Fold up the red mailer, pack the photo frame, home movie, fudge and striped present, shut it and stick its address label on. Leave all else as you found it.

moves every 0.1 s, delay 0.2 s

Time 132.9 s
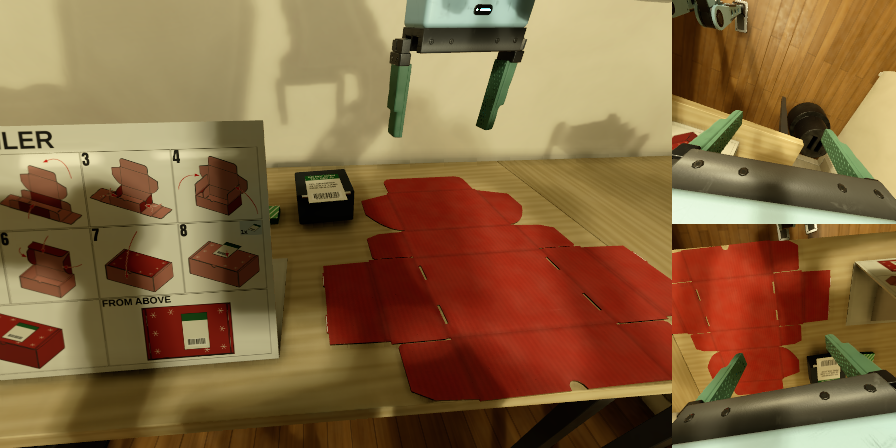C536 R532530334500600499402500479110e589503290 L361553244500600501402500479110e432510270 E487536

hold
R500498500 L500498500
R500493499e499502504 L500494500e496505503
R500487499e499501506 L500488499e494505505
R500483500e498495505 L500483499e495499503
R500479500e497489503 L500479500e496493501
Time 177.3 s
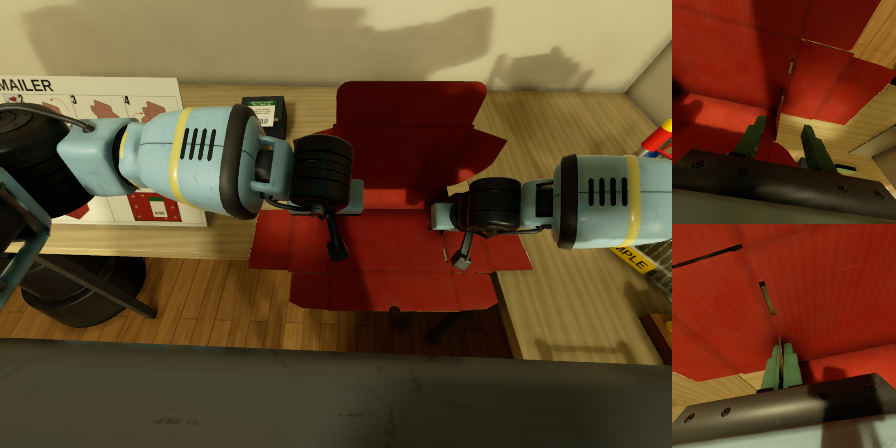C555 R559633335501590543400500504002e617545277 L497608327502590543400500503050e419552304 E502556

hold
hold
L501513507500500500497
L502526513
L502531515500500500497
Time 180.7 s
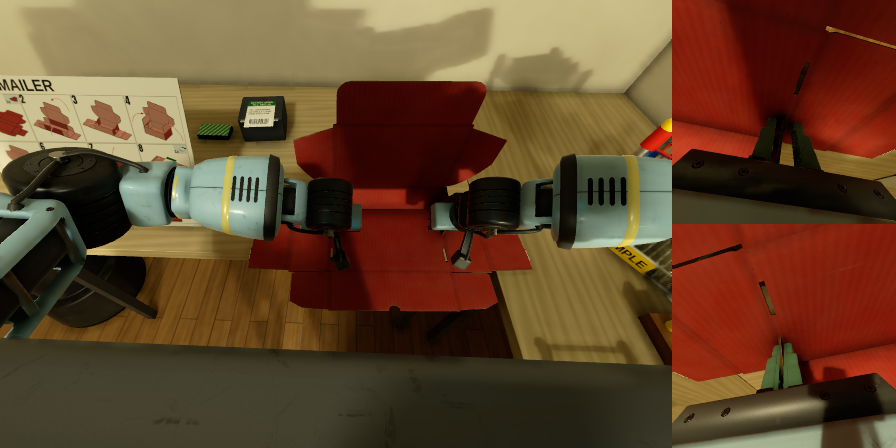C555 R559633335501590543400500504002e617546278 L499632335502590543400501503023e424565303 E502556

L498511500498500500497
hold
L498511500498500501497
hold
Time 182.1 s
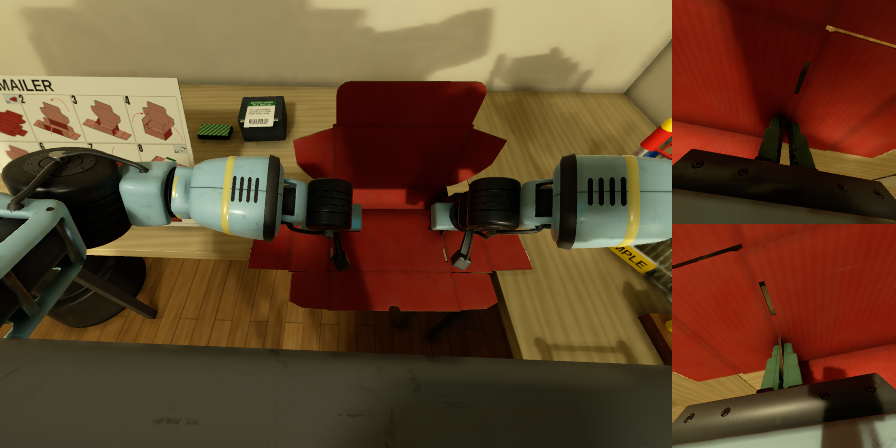C555 R559633335501590543400500504002e617546278 L499632335502590543400500503014e423565303 E502556

L498511499498500501497
L498511499498500501497
L499511499498500501497
L499511499498500501497
L499511499498500500497
L499511499498500500497
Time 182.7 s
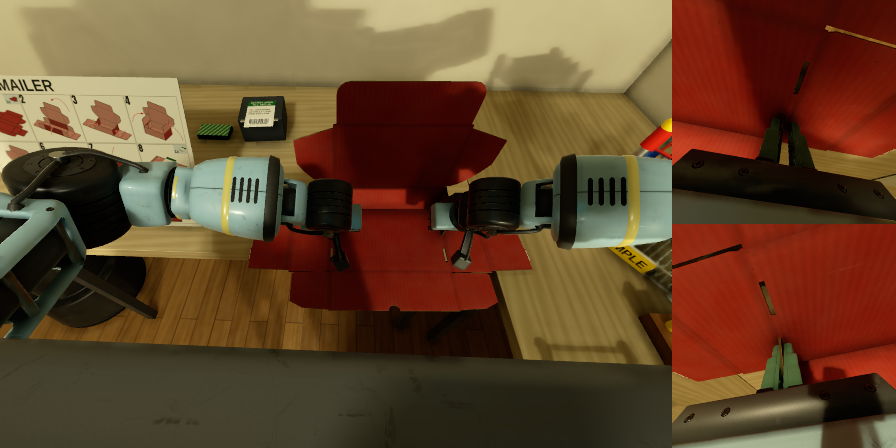C555 R559633335501590543400500504002e617546278 L499633336502590544400500503013e423565303 E502556

L499511499498500501497
L499511499498500501497
L499509499
L499507500499500500497
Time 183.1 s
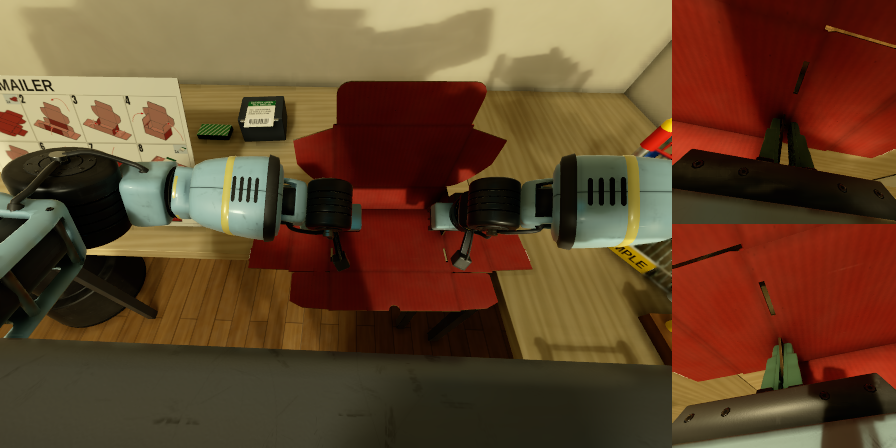C555 R559633335501590543400500504002e617546278 L499633336502590543400500503012e423565303 E502556

L499505500
L500504500499500501497
L500503500
L501503500499500500497
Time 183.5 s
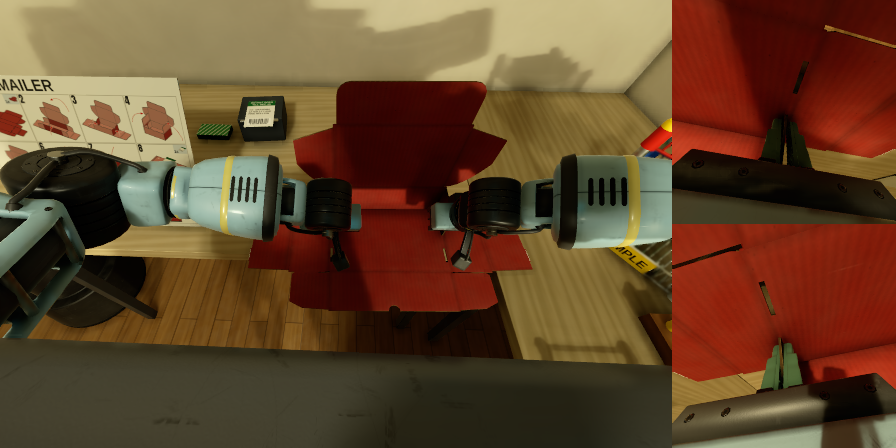C555 R559633335501590543400500504002e617546277 L499632335501590543400500503004e423564302 E502556

hold
hold
R500501501500500500500
hold
L501503499499501500506
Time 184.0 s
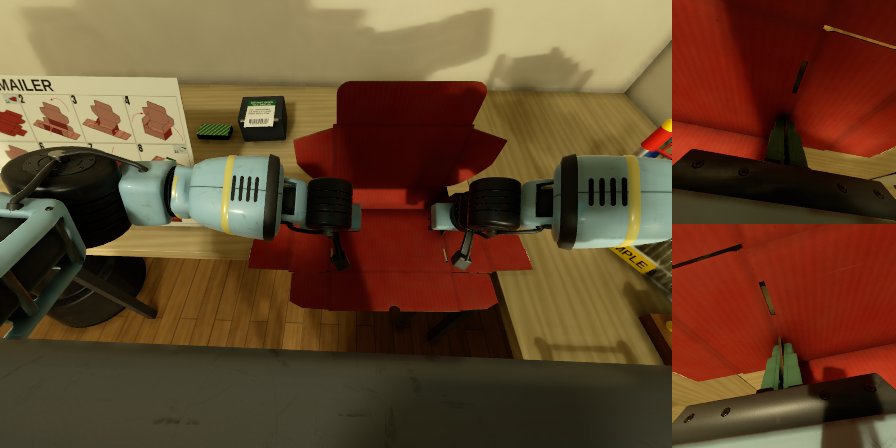C555 R559633335501590543400500504002e617546277 L499632335501590543400500502002e423564303 E502556

hold
hold
R500500500
hold
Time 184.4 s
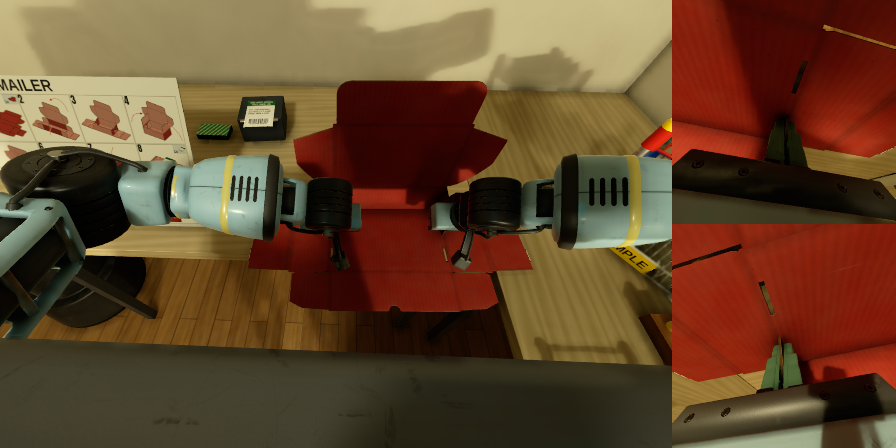C555 R559633334501590543400500504002e617545277 L499632335501590543400500502003e423564302 E502556

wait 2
R500501500500500500520 L500507499
L500510499
hold
R500499499499500500500
R499487491497499500500
R499473483497499500500
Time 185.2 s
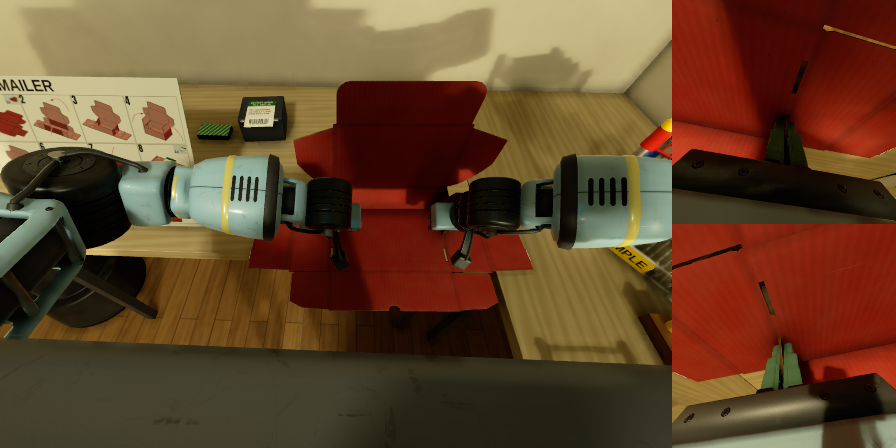C555 R559633335502590543400500504002e617546277 L499632336501590543400500502003e423565303 E502556

R499463480497499500500
R498463477495500500493
R496479468492502503500
R494498458490504507494e512496487
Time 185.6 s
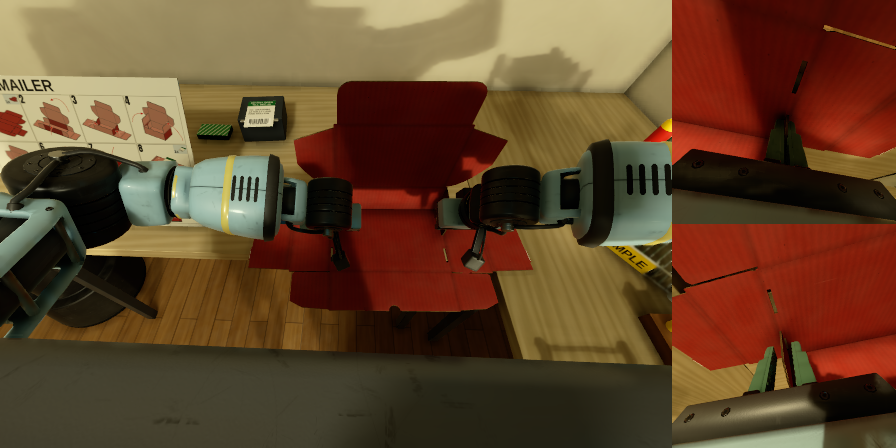C555 R559625329501592540400500503022e621540274 L499632335501590543400500502003e423564303 E502556

R492510454489504508500
R491514454490504507497
R490517455491504506500
R490520457491504505500
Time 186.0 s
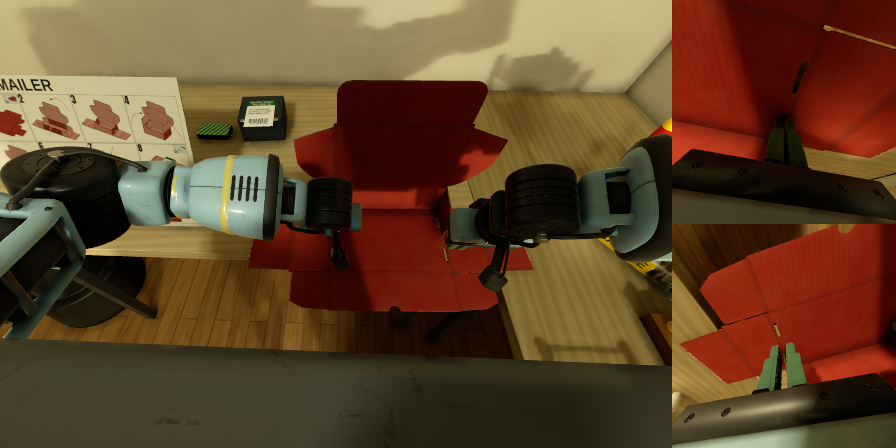C555 R556618311495596527401492508009e625537268 L499632335501590543400500502003e423564303 E502556

R492521457492504504500e503513496
R494522459494503504500e503514495
R497523467497503502500
R499526478500502501500
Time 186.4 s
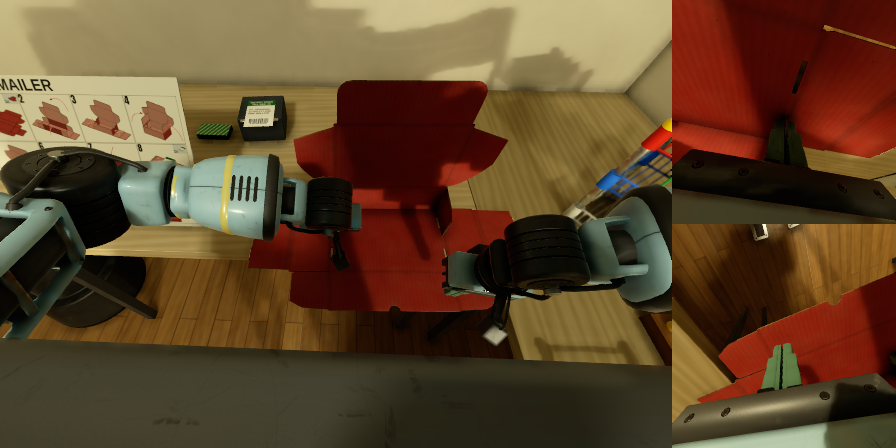C555 R552625293489598517402486515001e628543266 L499632335501590543400500502003e423564302 E502556

R499527492505501500500
R499528503508501500500
R499519517514501500500
R499508525519501500500
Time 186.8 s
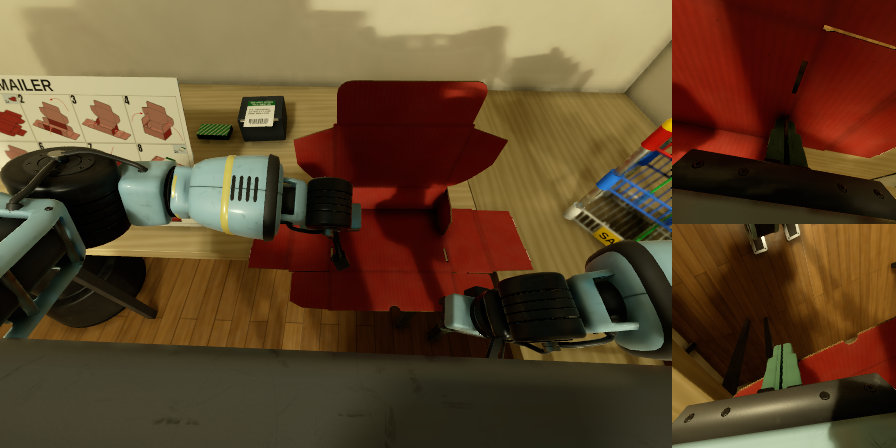C555 R550637280487598517403484519001e628552265 L499632335501590543400500502003e423564302 E502556

R500502519513501500500
hold
hold
hold
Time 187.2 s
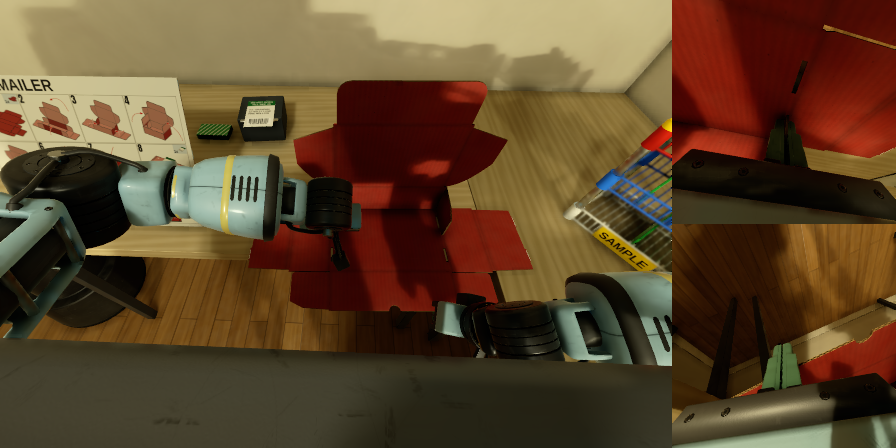C555 R550642287488592536403481516000e627559264 L499632335501590543400500502003e423564303 E502556

R497485505500502503500
R495470508499503506500e508481495
R494464514499503508500e508476495
R493466520498503508500
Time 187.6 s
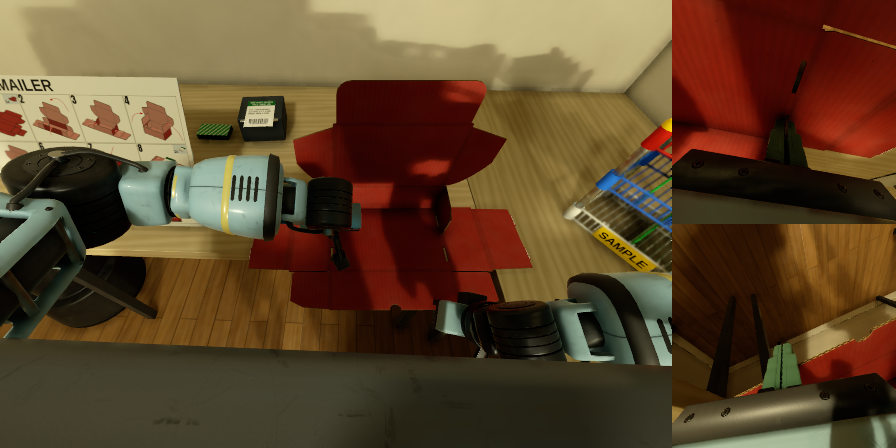C555 R550640287487592537404479518000e628558263 L498632335501590543400500502003e423564303 E502556

R493469524495503508500
R494473528493503509500
R494479531492503510500
R494485534492503509500
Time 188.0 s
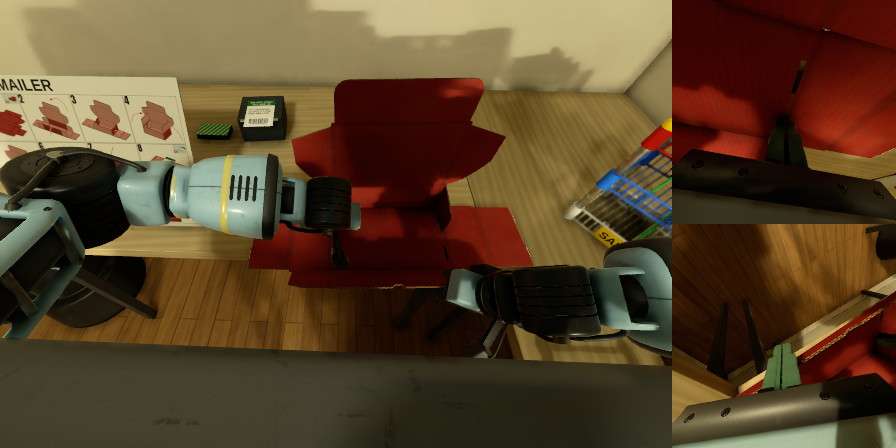C555 R548627292480591535407471523000e631548261 L498632336501590543400500502003e423564303 E502556

R495492536490503507500
R497498535489503505500e487490518
R497503531491502504500
R498505525493502503500
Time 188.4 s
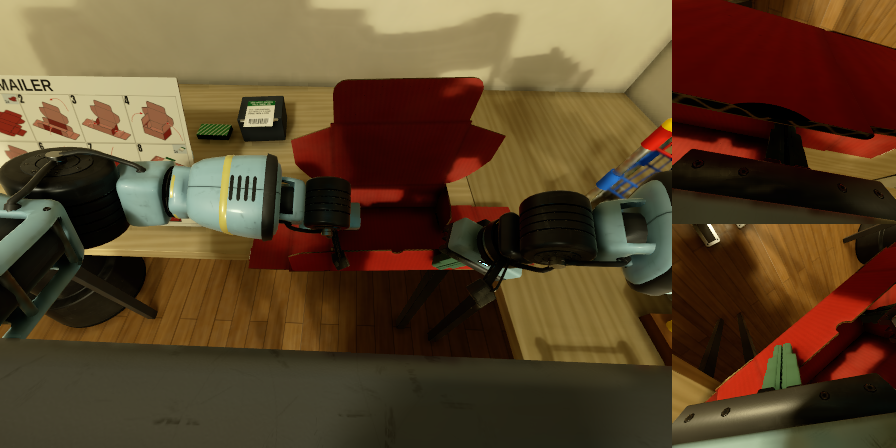C555 R547620307469592523413463534000e629543263 L498632336502590543400501502003e423565302 E502556

R498504514
R499501504
R500495489505498499500
R500491476510497498500
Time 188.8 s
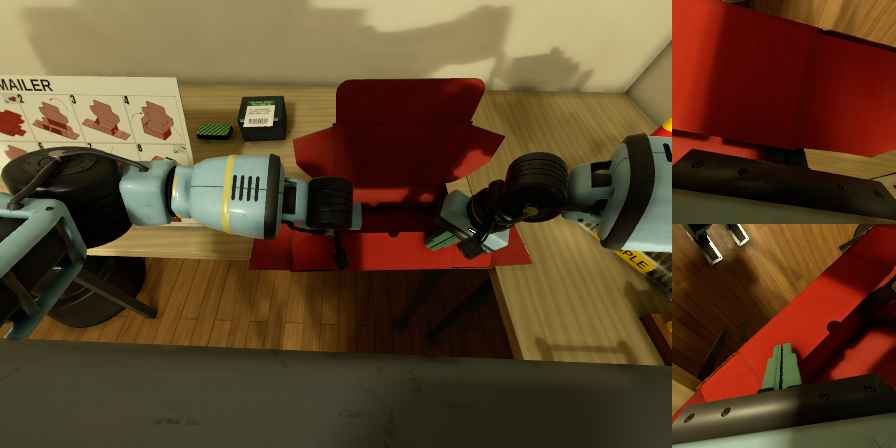C555 R546622316466593514416464540001e625542269 L499632336500590543400500502003e423564302 E502556

R501495469512497497500
R503501469510496495500
R513506474505491494497e512499483
R525509481499485494500e513492480
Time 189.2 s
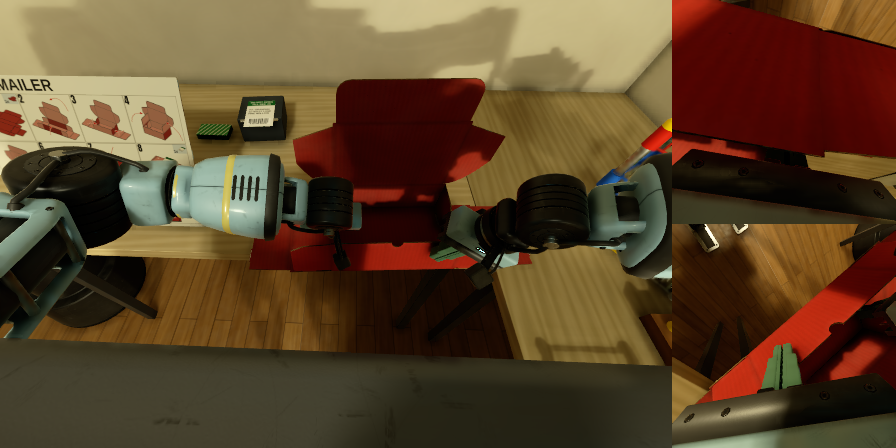C555 R546620309468592522414462534001e629542263 L499632336500590543400500502003e424564302 E502556

R534509488494481494500e512487480
R538509493491479495500e509488483
R529506497492483497500
R513503499
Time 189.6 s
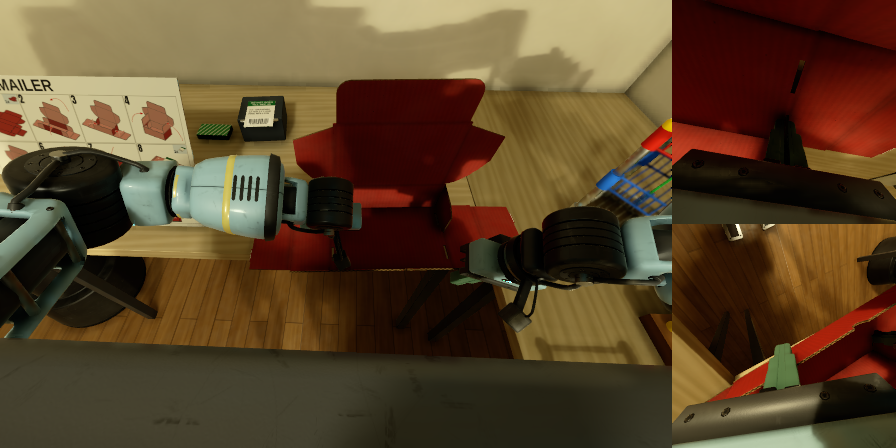C555 R556623297472594519406470514000e634540255 L499632336500590543400500502003e423564303 E502556

R503501500499498499500
hold
hold
R509511503500499500500e502508496
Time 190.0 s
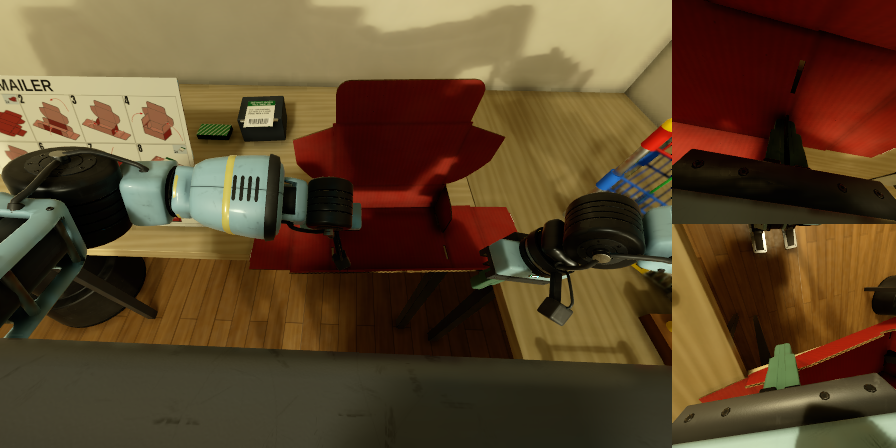C555 R564624296473596508404472501000e636538252 L499632336501590543400500502003e424564302 E502556

R517520506499498500500e504514493 L500511498
R518516511499498500500
R514506517
R508496523
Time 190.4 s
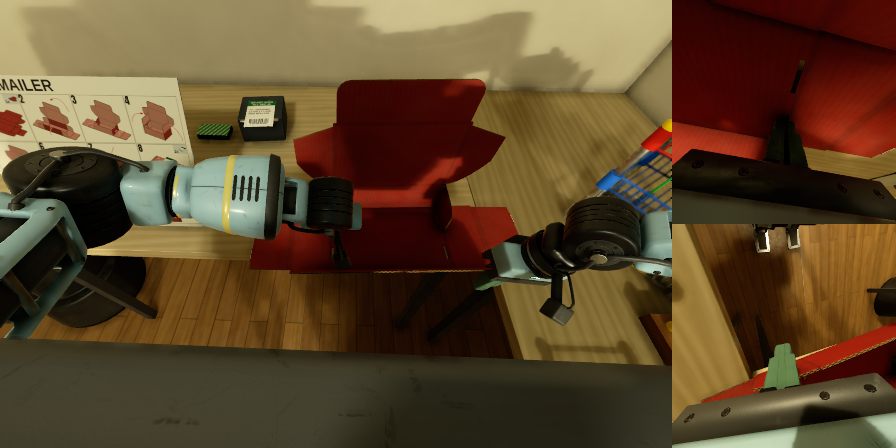C555 R566628297473596507404473500000e637541250 L499632336501590543400500502003e424564302 E502556

R502488527
R495486528499500500500
R487487526497500500500
R480491522496500498500
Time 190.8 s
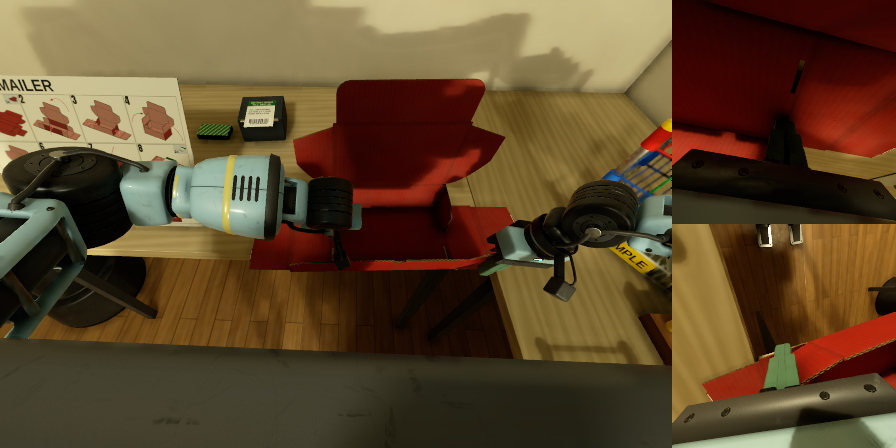C555 R571629305472596507404472499000e635541253 L499632336501590543400500502003e424565303 E502556

R475494519496500497500e477492532
R472499513496500495500
R471503506496500494500
R471508498497500494500
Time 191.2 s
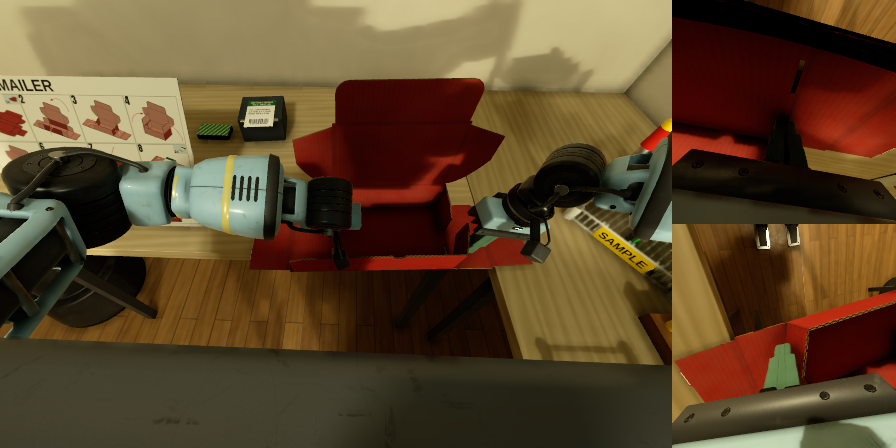C555 R564624316475597501403475500000e628539266 L499633336501590543400500502003e423565303 E502556

R472511492497500495500
R477513484497500496500
R482514481497500497500e488501511
R490509487
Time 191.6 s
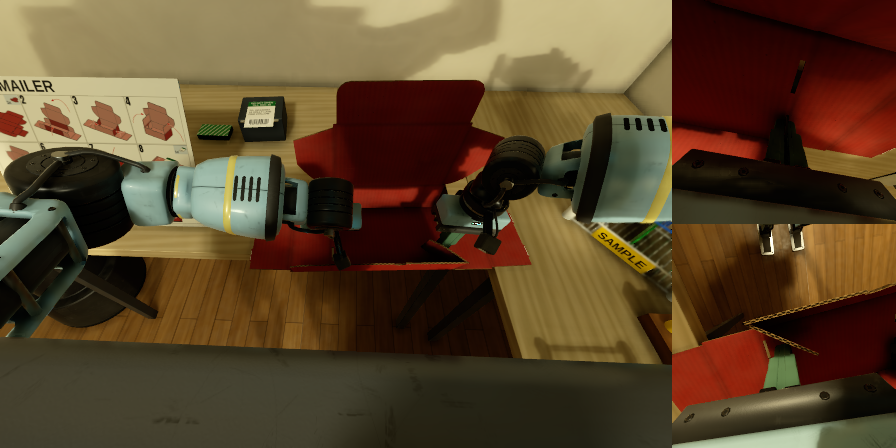C555 R551626316483599496401484501000e617539278 L499633336500590543400500502003e424565303 E502556

R498502498
R507495509501500501500
R514490518502500502500
R520489519502500503500
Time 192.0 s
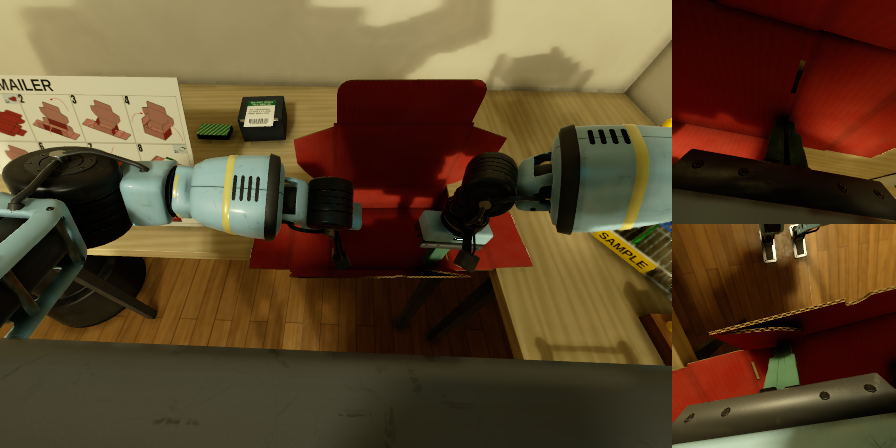C555 R546629310486599493401486501000e614539280 L499632336501590543400500502003e424564302 E502556

R523489516503500503500
R527480514510500502500
R528468513516500500540
R518462512519501495500e519479476
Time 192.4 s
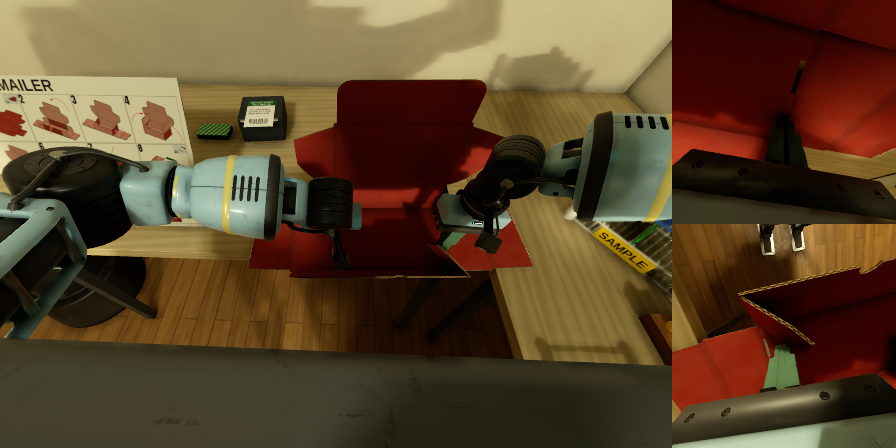C555 R554625317483598497402483501000e619538275 L499632336501590543400500502003e424564302 E502556

R506464511520502491500e507478488
R495478507521503489500 L499508498
R490493503520504489500 L499506498
R492499501512503494500
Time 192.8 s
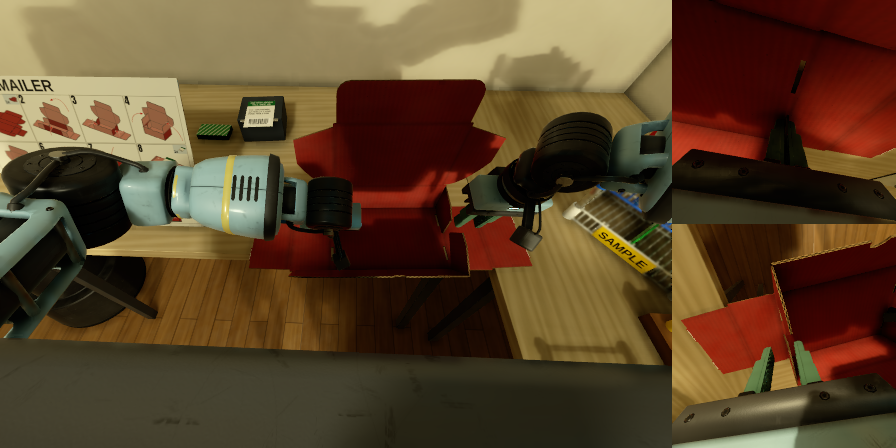C555 R562609322489596524401489498036e627530266 L499632336501590543400500502003e423565303 E502556

R496500501504501498500
hold
R500501500
hold
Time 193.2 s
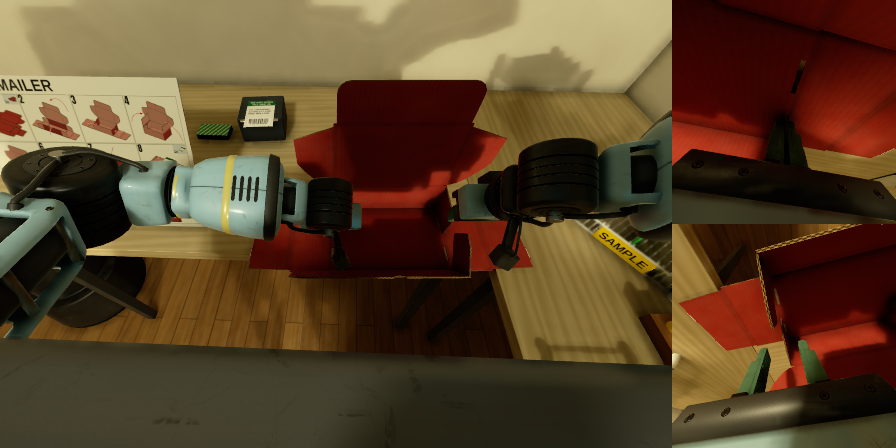C555 R559607322500591542400500501040e624529268 L499632335501590543400500502003e423564302 E502556

hold
R500501500
R501501499
hold
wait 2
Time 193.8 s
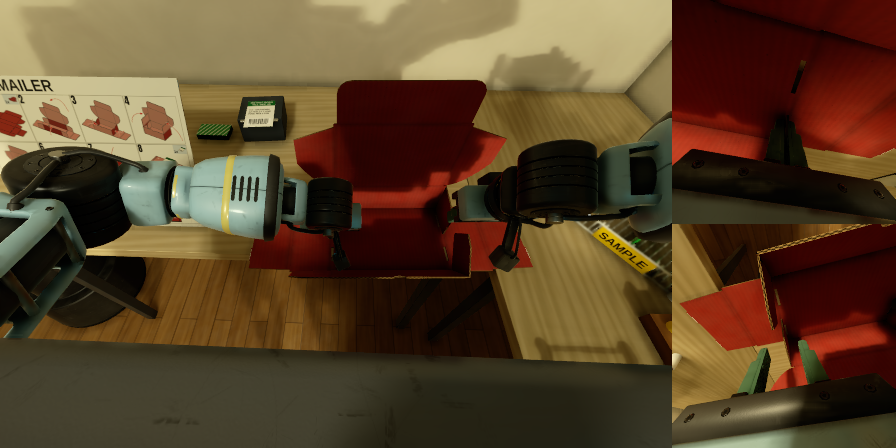C555 R559608322500591542400500501040e624529268 L499632335501590543400500502003e423564302 E502556

R499517499
R499533498500501500500
R500538498500502500500e495519509
R500536498e495517508
R500532501e495516507
